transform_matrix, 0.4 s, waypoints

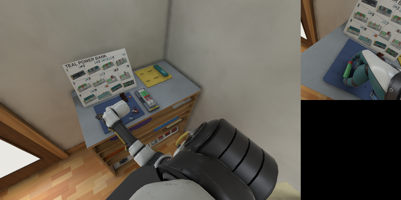R 528 -197 847, 5 20 -98, 97 -22 0, 39, tips 15 10 124, 15 85 125, 6 43 71, -10 40 63, -21 39 57. Base. Head -46 48. Camera 49 -59 1523, 46 -48 -75, -71 -70 0
matrix: 0.218 0.975 0.050 0.528 0.953 -0.223 0.204 -0.197 0.210 0.003 -0.978 0.847; gripper: 0.039; thumb: 0.015 0.010 0.124; index: 0.015 0.085 0.125; middle: 0.006 0.043 0.071; ring: -0.010 0.040 0.063; little: -0.021 0.039 0.057
base: 0.000 0.000 0.000
head: -0.795 0.837

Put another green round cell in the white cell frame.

matrix: 0.220 0.975 0.041 0.519 0.957 -0.224 0.184 -0.231 0.189 -0.002 -0.982 0.898; gripper: 0.024; thumb: 0.016 0.025 0.123; index: 0.016 0.071 0.125; middle: 0.006 0.043 0.067; ring: -0.010 0.040 0.059; little: -0.020 0.040 0.054
base: 0.000 0.000 -0.001
